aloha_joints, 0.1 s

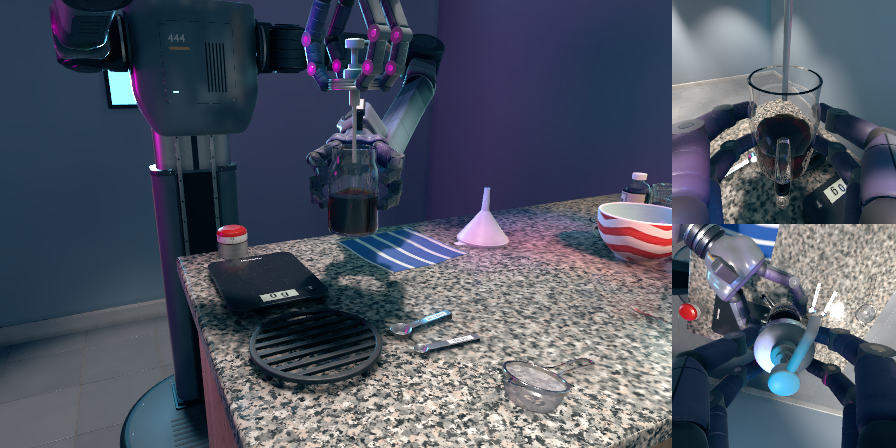R joints 103 -1 -84 43 -85 104 -155, 674 122 356, 0 0 -100, 94 35 0, 57, tips 22 -38 175, 22 38 175, -22 35 175, -22 -35 175. L joints 85 74 -117 120 -45 -22 -145, 671 126 198, 84 -49 -26, -50 -86 0, 68, tips 22 43 176, 22 -44 176, -22 -44 176, -22 44 175. Torso joints 735. Camera 1281 -185 352, -87 40 -29, 42 91 0
[1.490, 1.287, -2.046, 2.088, -0.794, -0.387, -2.534, 0.45, 0.022, 0.043, 0.176, 0.022, -0.044, 0.176, -0.022, -0.044, 0.176, -0.022, 0.044, 0.175, 1.803, -0.018, -1.463, 0.751, -1.487, 1.811, -2.705, 0.37, 0.022, -0.038, 0.175, 0.022, 0.038, 0.175, -0.022, 0.035, 0.175, -0.022, -0.035, 0.175, 0.735]

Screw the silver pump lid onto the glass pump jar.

[1.489, 1.289, -2.045, 2.089, -0.796, -0.387, -2.534, 0.35, 0.022, 0.011, 0.167, 0.022, 0.002, 0.161, -0.022, 0.002, 0.161, -0.022, 0.000, 0.161, 1.747, 0.017, -1.482, 0.827, -1.505, 1.759, -2.752, 0.28, 0.021, -0.009, 0.166, 0.024, -0.005, 0.159, -0.019, -0.003, 0.161, -0.019, 0.002, 0.162, 0.735]
